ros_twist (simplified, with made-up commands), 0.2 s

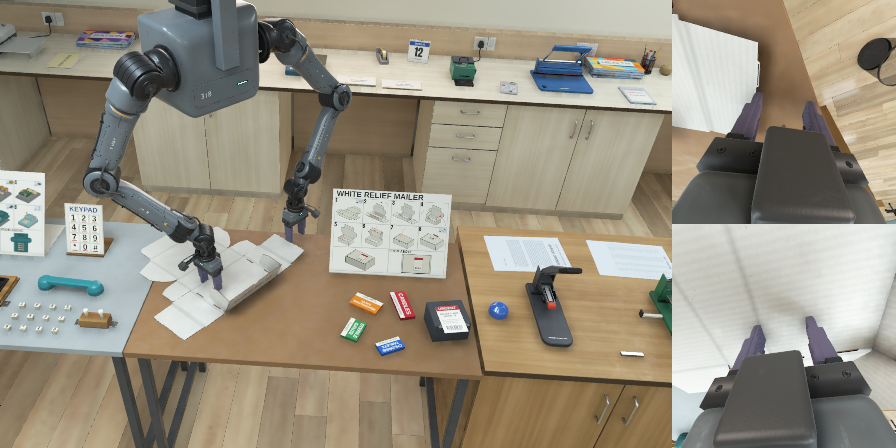R 115 -140 16, -1 6 -100, 100 8 0, 60. L 126 248 27, 0 -1 -100, -9 100 0, 59. Base. Camera 1461 -1018 1442, -54 60 -59, 72 69 4

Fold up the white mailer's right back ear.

right_twist: {linear: {x: 0.000, y: 0.000, z: 0.000}, angular: {x: 0.00, y: 0.00, z: 0.00}}
right_gripper: {position: 0.060}
left_twist: {linear: {x: 0.001, y: -0.038, z: 0.075}, angular: {x: -0.07, y: 0.00, z: -0.01}}
left_gripper: {position: 0.060}
cmd_vel: {linear: {x: 0.000, y: 0.000}, angular: {z: 0.00}}
